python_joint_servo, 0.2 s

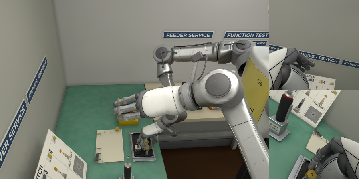R joints 73 35 -117 119 14 -74 126, 517 -40 872, 2 2 -100, 100 7 3, 16, tips 16 34 134, 26 66 135, 6 66 135, -12 46 60. L joints 45 75 -7 135 68 -79 105, 586 266 1394, 34 -66 -67, -90 -43 -3, 104, tips 9 10 133, 25 -112 135, 7 -113 135, -11 -113 131. Torso joints 833. Camera 600 762 1776, 0 -83 -56, -100 -2 4
right.servo_j([1.268, 0.615, -2.036, 2.071, 0.236, -1.287, 2.207])
right.gripper.move(0.016)
right.move_thumb(0.016, 0.034, 0.134)
right.move_index(0.026, 0.066, 0.135)
right.move_middle(0.006, 0.066, 0.135)
right.move_ring(-0.012, 0.046, 0.060)
left.servo_j([0.790, 1.307, -0.117, 2.350, 1.194, -1.379, 1.832])
left.gripper.move(0.104)
left.move_thumb(0.009, 0.010, 0.133)
left.move_index(0.025, -0.112, 0.135)
left.move_middle(0.007, -0.113, 0.135)
left.move_ring(-0.011, -0.113, 0.131)
torso.move(0.833)

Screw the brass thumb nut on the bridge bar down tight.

right.servo_j([1.199, 0.491, -1.890, 2.025, 0.495, -1.650, 2.464])
right.gripper.move(0.001)
right.move_thumb(0.016, 0.049, 0.129)
right.move_index(0.025, 0.060, 0.133)
right.move_middle(0.006, 0.060, 0.133)
left.servo_j([0.790, 1.306, -0.118, 2.350, 1.192, -1.379, 1.833])
